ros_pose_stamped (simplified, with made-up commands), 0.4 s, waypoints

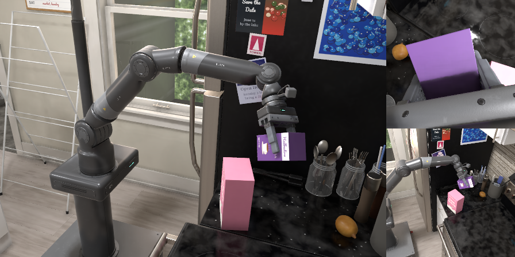R 811 -185 253, 38 -61 -70, -69 -69 23, 64. Camera 815 -1034 704, -28 85 -44, 95 32 3
pose: {position: {x: 0.8112, y: -0.1847, z: 0.2530}, orientation: {x: 0.868, y: -0.311, z: 0.304, w: 0.241}}
gripper: {position: 0.0637}

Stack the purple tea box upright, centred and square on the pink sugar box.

pose: {position: {x: 0.7646, y: -0.2014, z: 0.2837}, orientation: {x: 0.720, y: -0.362, z: 0.457, w: 0.375}}
gripper: {position: 0.0600}
